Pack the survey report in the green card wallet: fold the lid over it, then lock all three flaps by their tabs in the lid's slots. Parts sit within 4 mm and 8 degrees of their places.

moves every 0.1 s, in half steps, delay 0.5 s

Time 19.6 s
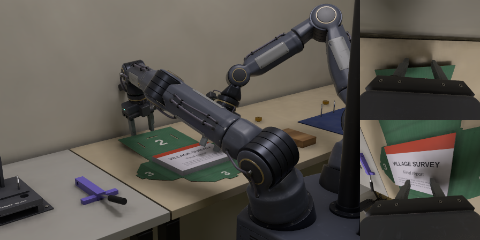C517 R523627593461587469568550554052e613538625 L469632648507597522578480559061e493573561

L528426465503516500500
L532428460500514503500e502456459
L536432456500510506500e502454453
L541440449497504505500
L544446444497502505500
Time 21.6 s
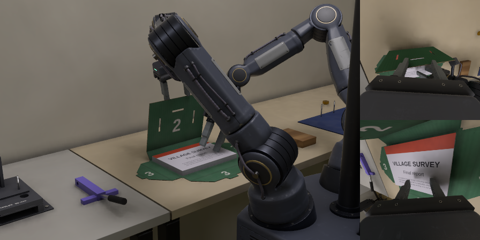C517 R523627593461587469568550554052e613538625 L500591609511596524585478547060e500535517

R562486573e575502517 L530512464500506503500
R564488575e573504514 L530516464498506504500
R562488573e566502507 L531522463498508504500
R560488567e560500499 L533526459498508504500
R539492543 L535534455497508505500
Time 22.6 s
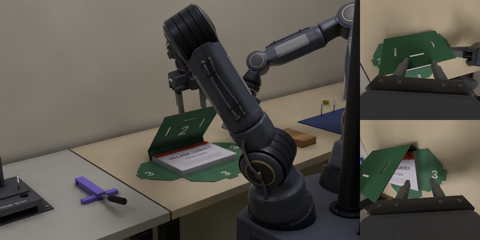C517 R543620617461586469568550553053e637537627 L513599592508597521591484538060e511528503

R491502492 L517558477494504508500
R480508483 L513554484494502508500
R468516472 L510550487494502508500
R461524467 L508544491495500507500
R468530472 L505530496498500504500
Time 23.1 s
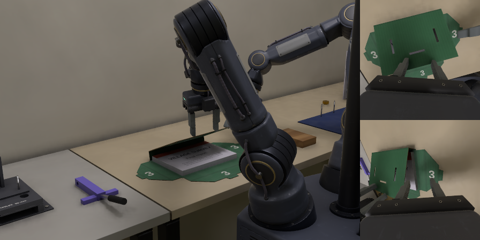C517 R543620617461587469568550553053e637537627 L521614583501599516594494532060e514526501

R480534480 L503518497498500501500
R491530489 L502506499498500501500
R496524495 L502502499
R500520497
R502518499
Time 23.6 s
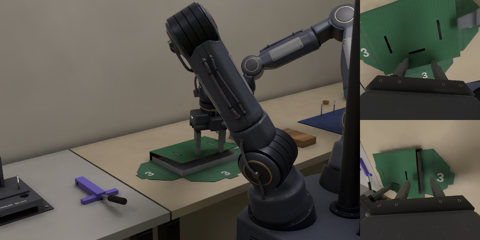C517 R535625611461587469568550553053e628539629 L523626580495599512595501531060e510528508

R502516499
hold
hold
hold
hold
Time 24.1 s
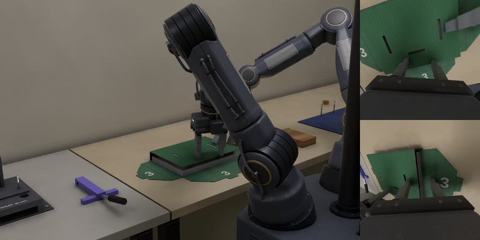C517 R534631609461587469568550554052e625541631 L523627580495599511595502531060e509528509

L499498498
Le493504498
hold
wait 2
L500478500500500500460
L495460497500500500460
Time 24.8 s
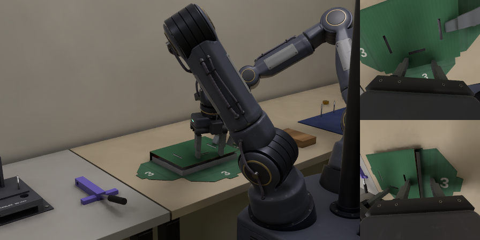C517 R534631609461587469568550554052e624541631 L523627580495599511595501531060e508529509

L459470483497494500460
L422492467494490500460
L403504460492486499460
L400506457492486499471
L401506458493486501500
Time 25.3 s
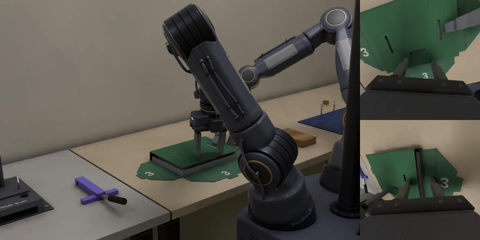C517 R534631609461587469568549554052e624541631 L522623580495599511595501531058e510528506

L398504458493486501500
L401504458493488501500
L404506458493488501500e475516492
L405508460491486502500
L412516465493488501500
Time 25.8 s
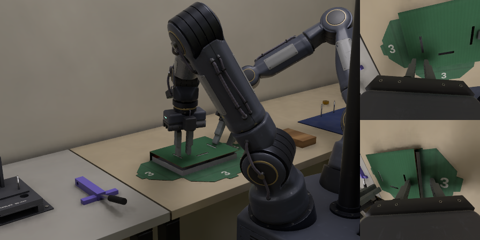C517 R534631609461587470568549554052e624541631 L498623570495600505591503542009e511528500

L444536477494492500500
L475552490
L497546500
L505530503
L512514508
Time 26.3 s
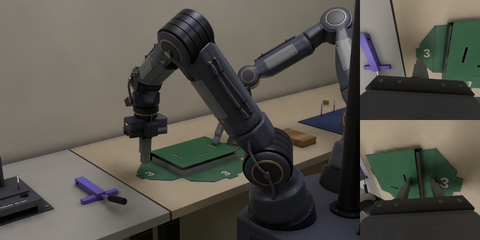C517 R534631609461587470568549554052e624541631 L473626560495600497585506552000e505532498

L513504510
L512500508
hold
L505500503500500500500
hold
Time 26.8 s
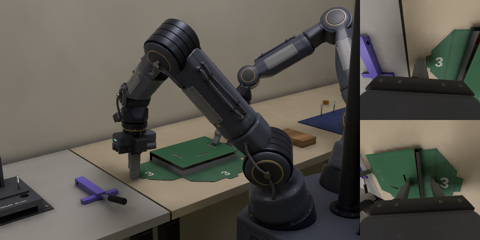C517 R534631609461587470568549554052e624541631 L470635559495600496585507553000e499536501

hold
L504498502513500510500
L504496502526502518500
L504494502531502521500
L505494503530498519500
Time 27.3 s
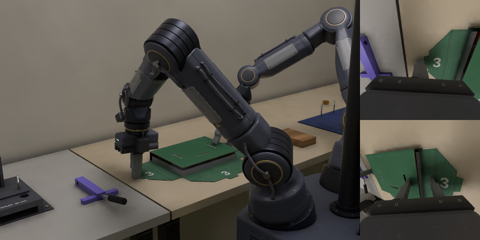C517 R534631609461587470568549554052e624541631 L471635560494600495584508553000e500535501

L505494503520484512500
L505494503514474501500
L505490503510478497500
L504484505509488495500
L505480506509496492500
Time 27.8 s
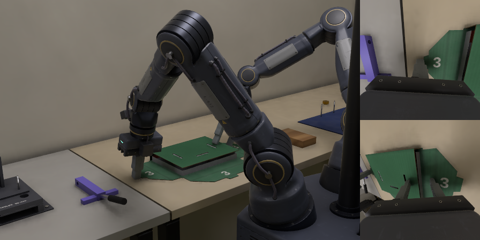C517 R534631609461587470568549554052e624541631 L471635560480597514583509555000e509530496

L506478508509500492500
L509480508506500495500
L511484509
L512490511
L512496511500502497500
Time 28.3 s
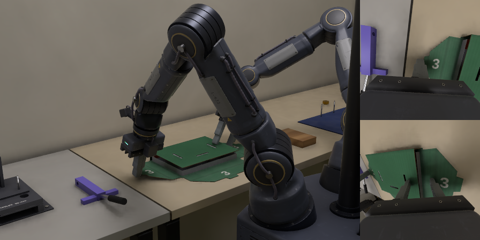C517 R534631609461587470568549554052e624541631 L472632560479596520574502567000e513528494

L509506508489502491500
L507516505479504484500
L505522503472506479500e434538525
L505522503475508480500
L504520505481508484500
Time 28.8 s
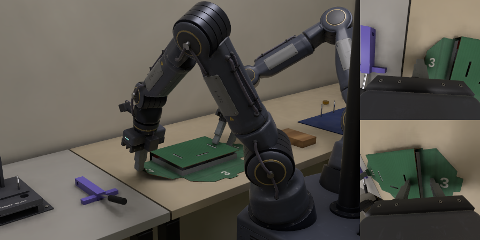C517 R534631609461587470568549554052e624541631 L474629562482596522574498567000e515527494

L504514505489506491500
L503510500495502497500
L502502499
L496492495500500500500
L492486491
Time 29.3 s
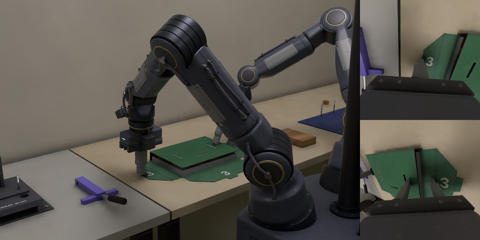C517 R534631609461587470568549554052e624541631 L475634563498600502578500563000e501535500

L488492489500506500500
L489502491500512500500
L495510494500514500500
L500510500501512502500
L507508505500508500500
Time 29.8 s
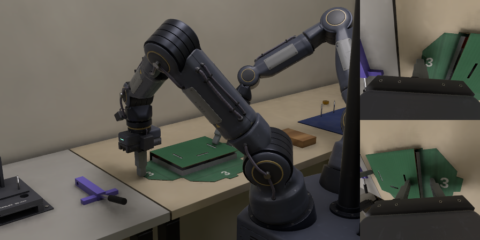C517 R534631609461587470568549554052e624541631 L474633562500600500579500562000e500535500

L511502507500504500500
L510500505
hold
hold
hold
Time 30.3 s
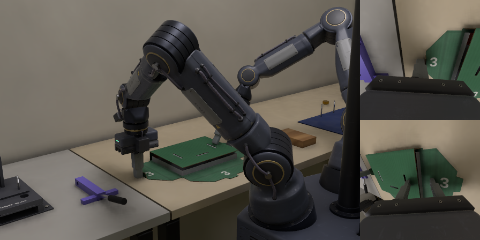C517 R534631609461587470568549554052e624541631 L473635562500600500584500554000e499536500

hold
hold
hold
L506498500509500508500
L506496500521500516500
